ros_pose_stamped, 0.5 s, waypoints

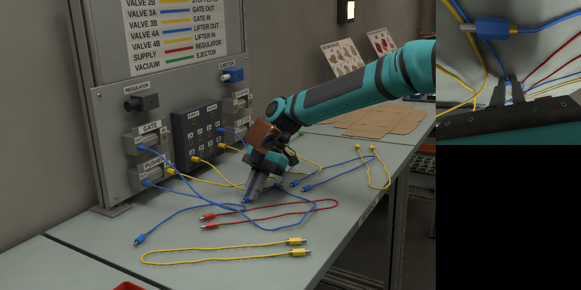R 646 316 17, -21 58 -79, -94 -34 0, 14. Camera -236 702 472, 90 -31 -31, -35 -93 -7
pose: {position: {x: 0.6462, y: 0.3163, z: 0.0167}, orientation: {x: -0.774, y: 0.543, z: 0.266, w: 0.187}}
gripper: {position: 0.0137}

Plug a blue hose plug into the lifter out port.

pose: {position: {x: 0.6468, y: 0.3158, z: 0.0451}, orientation: {x: -0.775, y: 0.543, z: 0.265, w: 0.188}}
gripper: {position: 0.0000}
